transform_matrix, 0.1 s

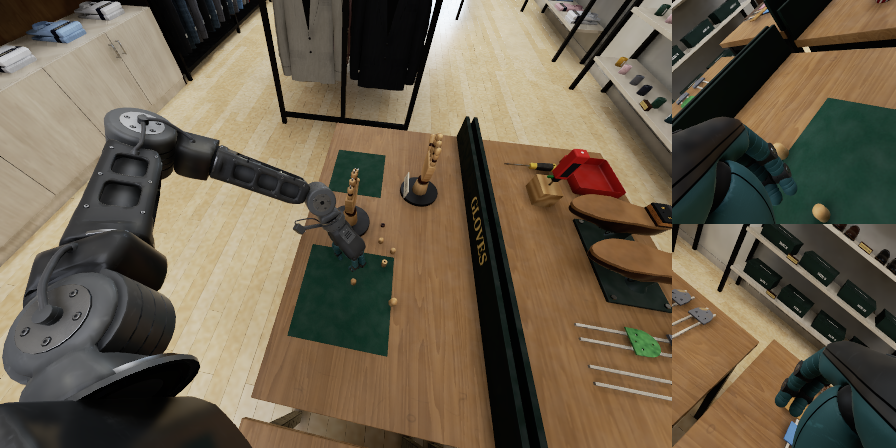R 422 -458 1123, 0 1 -100, 76 -65 0, 56, tips 15 11 124, 24 82 125, 6 82 125, -10 41 66. L 417 290 858, 0 1 -100, -27 96 1, 28, tips 15 -25 124, 24 -68 125, 6 -68 125, -10 -40 66. Base. Head 53 56. Camera 203 57 1522, 34 45 -83, 80 -60 0
right matrix: 0.651 0.759 0.003 0.422 0.759 -0.651 0.010 -0.458 0.009 -0.004 -1.000 1.123; gripper: 0.056; thumb: 0.015 0.011 0.124; index: 0.024 0.082 0.125; middle: 0.006 0.082 0.125; ring: -0.010 0.041 0.066
left matrix: -0.963 -0.269 -0.002 0.417 -0.269 0.963 0.006 0.290 0.000 0.006 -1.000 0.858; gripper: 0.028; thumb: 0.015 -0.025 0.124; index: 0.024 -0.068 0.125; middle: 0.006 -0.068 0.125; ring: -0.010 -0.040 0.066
base: 0.000 0.000 0.000
head: 0.926 0.979

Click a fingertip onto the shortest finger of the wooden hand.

right matrix: 0.651 0.759 0.003 0.422 0.759 -0.651 0.011 -0.458 0.011 -0.005 -1.000 1.123
left matrix: -0.974 -0.227 0.005 0.426 -0.227 0.974 0.000 0.264 -0.005 -0.001 -1.000 0.831; index: 0.025 -0.067 0.125; middle: 0.005 -0.068 0.125
